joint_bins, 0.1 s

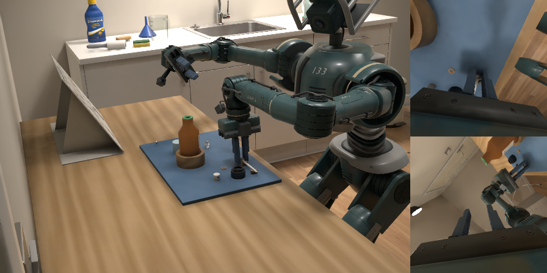R joints 97 64 -89 99 0 56 -142, 454 -136 245, -1 100 0, -51 -1 -86, 37. L joints 97 30 -90 111 97 -95 -7, 390 88 26, -1 7 -100, -100 -3 1, 13. Torso joints 266. Base. Camera 914 1302 613, -30 -88 -36, -94 35 -6

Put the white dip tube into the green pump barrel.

128 128 128 128 128 128 128 86 130 129 131 127 131 127 129 20 128 128 128 128
